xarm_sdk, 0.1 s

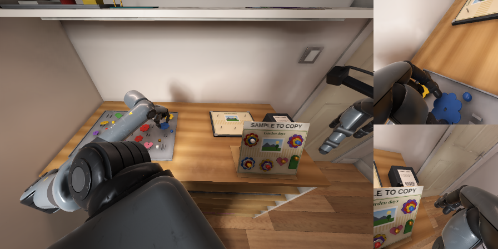R 505 13 300, 0 0 -100, 100 0 0, 96, tips 17 -13 122, 29 106 123, 6 107 125, -18 107 121. L 283 543 62, 0 1 -100, -93 -38 0, 21, tips 16 -20 123, 26 -71 125, 6 -44 71, -13 -40 64. Base. Head 54 44. Camera 98 66 535, 42 58 -70, 81 -59 0
right.set_servo_cartesian([504.5, 12.5, 300.2, 180.0, 0.0, 90.0])
right.set_gripper_position(850)
right.move_thumb(16.8, -12.7, 121.9)
right.move_index(29.1, 106.0, 123.5)
right.move_middle(5.6, 107.0, 124.6)
right.move_ring(-18.0, 106.8, 121.1)
left.set_servo_cartesian([283.3, 543.2, 62.3, 179.9, 0.4, -67.7])
left.set_gripper_position(185)
left.move_thumb(16.1, -20.3, 123.2)
left.move_index(25.8, -71.5, 124.8)
left.move_middle(5.6, -43.9, 71.1)
left.move_ring(-13.2, -40.2, 63.9)
base.move(0.0, 0.0, 0.0)
head.move(53.9, 44.4)

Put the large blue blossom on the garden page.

right.set_servo_cartesian([505.2, 12.7, 299.8, 180.0, 0.0, 90.0])
left.set_servo_cartesian([326.1, 517.1, 68.1, 179.9, 0.4, -74.2])
left.set_gripper_position(54)
left.move_thumb(17.9, -28.5, 121.7)
left.move_index(25.6, -63.9, 123.1)
left.move_middle(5.6, -43.9, 68.9)
left.move_ring(-13.2, -40.2, 60.8)
